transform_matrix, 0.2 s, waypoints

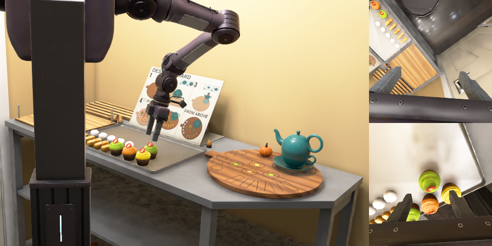R 312 -301 98, -5 24 -97, -98 -21 0, 70. L 512 189 592, 0 0 -100, 0 100 0, 110. Base. Camera -1384 -116 665, 94 -17 -29, -16 -99 5
right matrix: 0.204 -0.977 -0.053 0.312 -0.948 -0.211 0.237 -0.301 -0.243 0.002 -0.970 0.098; gripper: 0.070
left matrix: -1.000 0.000 -0.002 0.512 0.000 1.000 0.001 0.189 0.002 0.001 -1.000 0.592; gripper: 0.110
base: 0.000 0.000 0.000

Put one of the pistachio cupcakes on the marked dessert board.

right matrix: 0.204 -0.978 -0.053 0.312 -0.948 -0.211 0.237 -0.300 -0.243 0.002 -0.970 0.078
left matrix: -1.000 0.000 0.000 0.513 0.000 1.000 0.000 0.189 0.000 0.000 -1.000 0.591
